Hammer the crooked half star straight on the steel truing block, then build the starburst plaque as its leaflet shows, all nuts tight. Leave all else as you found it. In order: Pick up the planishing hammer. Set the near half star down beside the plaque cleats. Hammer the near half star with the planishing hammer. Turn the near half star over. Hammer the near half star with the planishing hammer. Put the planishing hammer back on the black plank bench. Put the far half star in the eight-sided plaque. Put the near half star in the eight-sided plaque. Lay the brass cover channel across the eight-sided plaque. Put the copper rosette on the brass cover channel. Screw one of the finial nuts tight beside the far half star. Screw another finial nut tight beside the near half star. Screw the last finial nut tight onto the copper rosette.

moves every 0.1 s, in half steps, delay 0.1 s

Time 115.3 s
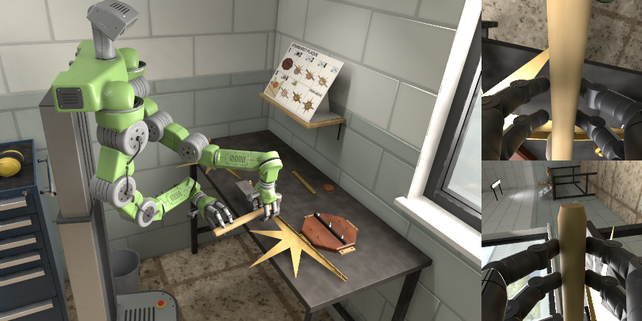C529 R496728544564512424497599513017t518494645i518527647m482528646r482494644e420701526 L530733570496599512438488578020t519517647i518482647m482480646r482516647e461673591

R497500499i502461481m502462483r501531479 Lt500495500i500505500m500504500r500495500
R497500499497500503500i502461481m502462484r501531479 Lt500495500i500505500m500504500
R497500499495500504500i502460481m502462484r502531479 Lt499500500i500505500m500504500
Ri502460480m502463483r502531478 Lt500501500m500504500
R498494501i502460480m502463483r502532478 L497490499501500497500m500504501
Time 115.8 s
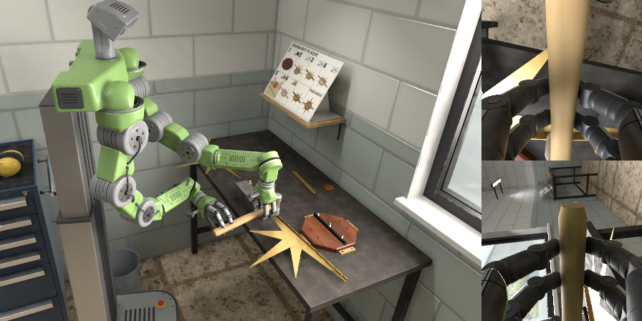C529 R496728544564511424496599511017t518493645i518527647m482527646r482494644e420701526 L530733570496599512438488578008t518513647i518489647m482486646r482511647e460673591

R496468502501502497500i502461481m502463484r502532478 L496450500505500491500t500495498i500504498m500503499r500495498
R494438502502502490500i502460481m502463484r502532478 L496406500510500483500t500490496i500510495m500508496r500489495
R493422503503502486500i502461481m502463483r502533476 L495378498511502476500t500487495i500518492m500516492r500483492
R493418503503502486500i502461481m502463483r502533476 L491362495513502475500i500518491m500518491
R495418504503502486500i502461481m502463484r502532478 L491360495513502475500t500489495i500519491m500518491r500485493
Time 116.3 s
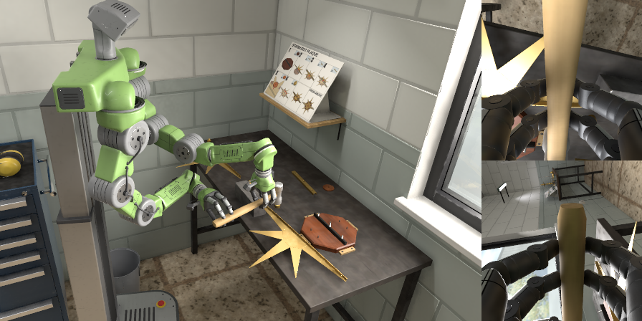C529 R496715544564509424504599514017t518493645i518526647m482527646r482493644e420700525 L530715570509598518438491578004t518510646i518490646m482488646r482507646e456673590

R499422507503504488500t499521488i502462482m502465485r502533478 L493364494513502475500t500490496i500515493m500515493r500487494
R501422508503504488500i502462482m502467485r502535477 L493370494514500477500t500492497i500512495m500510496r500491496
R501420508503502488500i502462482m502468485r502535476 L491370495512500477500t500493497i500510495m500509496r500492496
R501420508502502488500i502462482m502468486r502536476 L489368494512502477500i500509496m500508497r500493497
R501426506502504488500i502461482m502469486r502536476 L486376493512502477500t500495497i500508496m500506497r500495497
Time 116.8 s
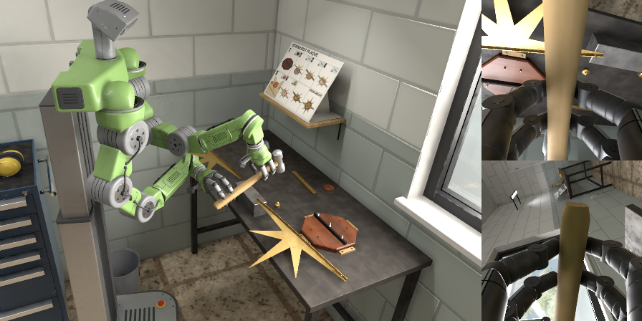C529 R496694545564504423518596520017t518493645i518527647m482523645r482490645e420696526 L529684570529591529437496578001t518509646i518492646m482490645r482505645e451663586

R500452504i503461482m503469486r502537475 L489416494508500483500t500495498i500507497m500505498r500496498
Ri503461482m503470486r502537475 L492458497t500496498i500507497m500505498
Ri503461482m503470487r502538475 Lt500494498i500510495m500508496r500494497
Ri503461482m503470486r502538474 Lm500509496
R499512503494500507500i503461482m503470486r502538474 L494496496t500496498i500507497m500507497r500496498
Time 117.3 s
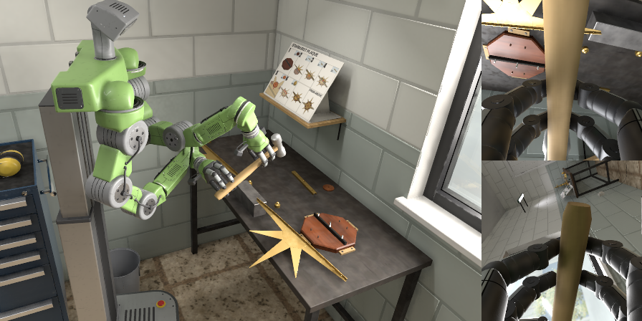C529 R496685546563502422524594522017t518493645i518527647m482523645r482489645e421695528 L528671569537587533437497578002t518510646i518492646m482490645r482506645e449657583

R499554503489498520500i503461482m503470487r502538474 L478506485t500499499i500502499m500502499r500499499e486502497
R500608504483498536500t498520489i503461482m503471487r502538474 L465512474t500501500i500499500m500499500r500501500e474502496
R502674506473498553500i503460482m503473488r503540473 L468502477i500499499m500498500r500501500e477494497
R503706503468496564500t498516491i503457481m503478490r503545472 L484500487496500502500t500499499i500503498m500499500r500501500
R502646499477498549500t499514492i503452480m503486494r503553469 L505530502489500515500t500498498i500508497m500504498r500497498
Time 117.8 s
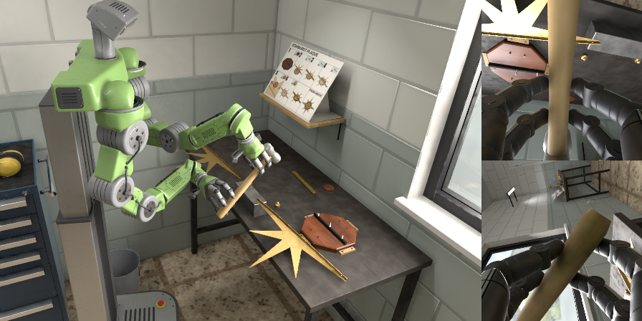C529 R497711547563507422503599512023t518496644i518535648m482513643r482474648e421697528 L524675566537587533437497578015t518514647i518483648m482482648r482513648e445659583

R503546501493500520500t499517490i503453477m503480492r502552461 L523594514482498534500t500505499i500496499m500497499r500507499e538506523
R500502500502500506500t502523486i500462482m500462482r500531482e500496500 L533636521476496545500t500512500i500489500m500489500r500514500e558518529
Re498494494 L532650523471496549500t500516501i500484501m500484501r500519501e571522533
R496498502 L527644523470498548500t500513501i500485501m500486501r500516501
Rt501522487r500532480 L521622519473498540500t500508500i500490500m500492500
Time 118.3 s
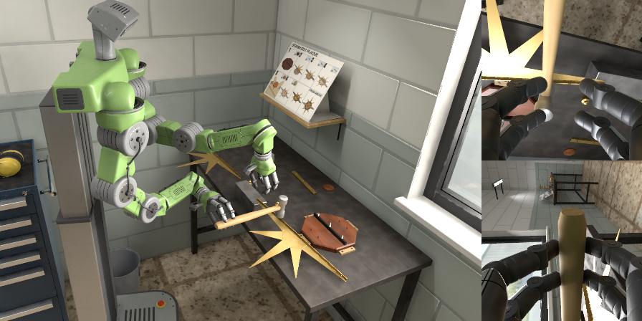C529 R498723546561512422489599507017t517493645i518526646m482526647r482493644e422700529 L530703569504598517437490577035t518527646i518476647m482473647r482525647e456660588

L512572512482498523500
hold
L496502502
hold
Rr500532478
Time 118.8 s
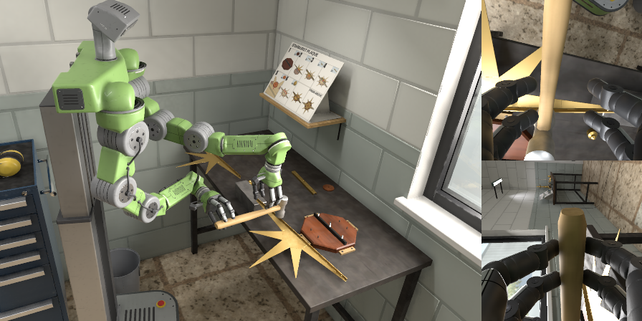C529 R497723546561512422489599507017t517493645i518526646m482526647r482493644e422700529 L532716571490599507438488578048t518532646i518468647m482468647r482531647e466661592

hold
hold
L500498500
hold
hold
hold
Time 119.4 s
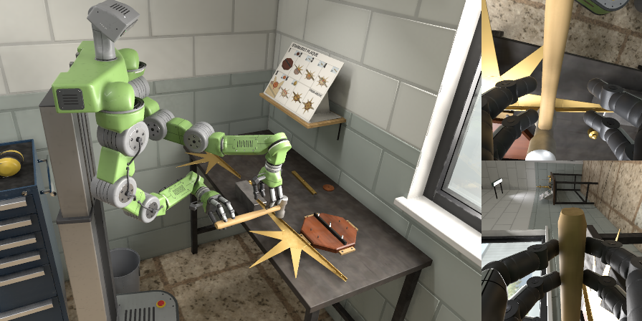C529 R497723546561512422489599507017t517493645i518526646m482526647r482493644e422700530 L533716571490599507438489578048t518532646i518468647m482468647r482531647e466661592

L497520499500504500500t500496500i500505500m500505500r500495500
Rt500521488i501462482m501461481r501533478 L500540496500508500500
L502548495498510501500t500496500i500505500m500505500r500495500
L504544494498510501500t500496500i500505500m500505500r500495500
L505546496498512501500t500496500i500505500m500505500r500495500
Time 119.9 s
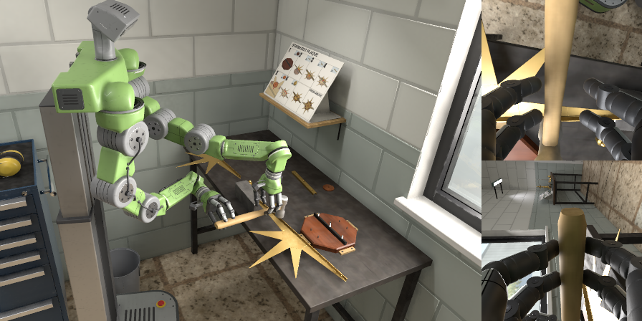C529 R497723546561512422489599507017t517493645i518526646m482526647r482493644e422700530 L533725570489599507442488581039t518528646i518473647m482473647r482526647e467663591

L502544495497510499500t500496500i500505500m500505500r500495500
Ri501462482m501461481r501533477 L499528498499506498500t500496500i500505500m500505500r500495500
Ri501462482m501461481r501533477 Lt500496500i500505500m500505500r500495500
Ri501462482m501461481r501533477 Lt500496500i500505500m500505500r500495500
Ri501462482m501461481r501533477 Lt500496500i500505500m500505500r500495500
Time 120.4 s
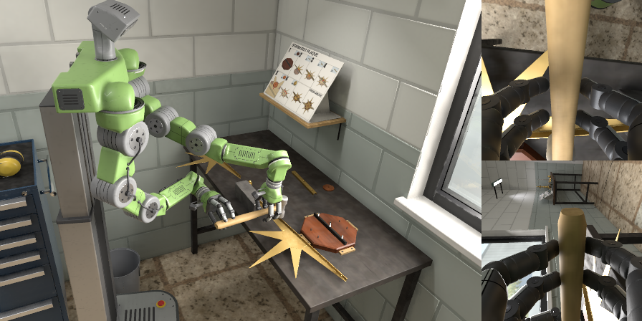C529 R497723546561512422489599507017t517493645i518526646m482526647r482493644e422700529 L534732569489599507447488584024t518521646i518481647m482481647r482519647e468664590

Ri501462482m501461481r501533477 Lt500496500i500505500m500505500r500495500
Ri502462482m501461481r501533477 Lt500496500i500505500m500505500r500495500
Rt501520489i502462482m502461481r501533477 Lt500496500i500505500m500505500r500495500
Ri502462482m502461481r501533477 Lt500496501i500504500m500504500
Ri502462482m502461481r501533477 Lt500496501
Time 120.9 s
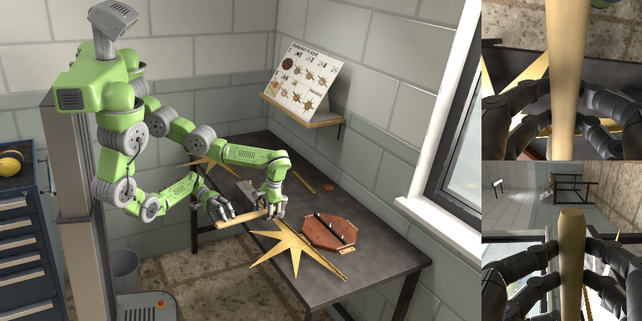C529 R497723546561512422489599507017t517493645i518526646m482526647r482493644e422700529 L534732569490599507447488584012t518515646i518487647m482487647r482512647e468664590

R496494502499498498500i502462482m502461481r501533477 L496490502t500499499i500502499m500502499r500498499
R493470499501498493500t500520489i502462482m502461481r502534476 L494452501506498489500t500496498i500508497m500508497r500492497
R489446496504498485500i502461482m502461481r502534477 L489408500512496477500t500497499i500501500m500501500r500499500
R485432496507498480500i502463483m502461481r502533476 L486378497513496470500t500498499i500502499m500502499r500498499
R485428496508500479500t501521488i502463483m502461481r502534476 L483368496515496470500t500493497i500511495m500511495r500489495
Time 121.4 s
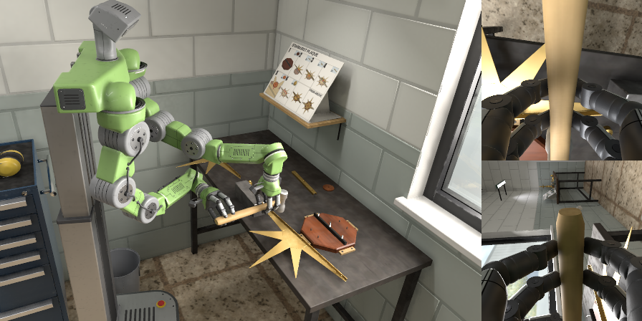C529 R497716546562510422496600509017t517492646i518525646m482526647r482493644e421699528 L534721569499599512445490583007t518513647i518490647m482489647r482510647e463668590

R489430496509500481500i502462482m502462481r502534476 L481362495515496470500t500488494i500519490m500520489r500481490
R493432499507500482500i502462482m502462481r502534476 L482364494516494471500i500519490m500521489r500481490
R496432500507502482500i502463483m502464483r502535476 L484366494516494471500t500489495i500518491r500483491
R498432501506502482500t499521488i502463482m502466483r502537475 L482370493516496471500t500490496m500517492
R500432500506502484500i502463483m502467484r502537475e502494504 L480370493516496471500t500489495i500516492m500517491r500485492e470454480
